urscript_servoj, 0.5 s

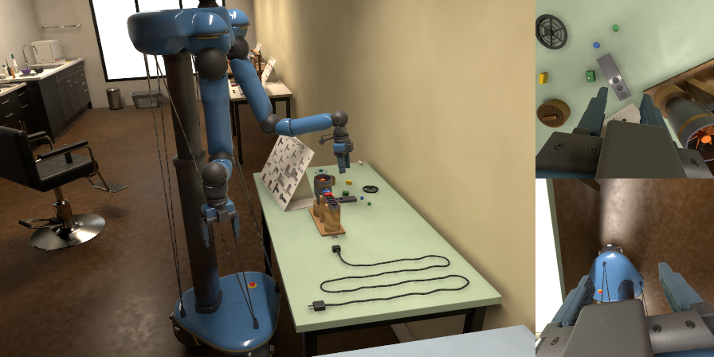R joints 80 -6 117 0 -111 -25, 135 -520 189, 0 0 -100, -82 -58 0, 94. L joints -14 18 86 1 -96 -8, 557 94 182, 12 -5 -99, -38 -93 0, 48. Torso joints 833. Base. Camera 461 -1629 886, -13 91 -40, 99 12 -5
servoj([1.3914, -0.1000, 2.0407, -0.0011, -1.9431, -0.4349]) # right
rq_move(0) # right
servoj([-0.2385, 0.3090, 1.5053, 0.0223, -1.6812, -0.1446]) # left
rq_move(124) # left
set_torso([0.833])
set_base([0.000, 0.000, 0.0000])

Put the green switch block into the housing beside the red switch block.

servoj([-0.0796, 0.3399, 1.3179, 0.1159, -1.5899, -1.0547]) # left
set_base([0.000, 0.000, -0.0002])
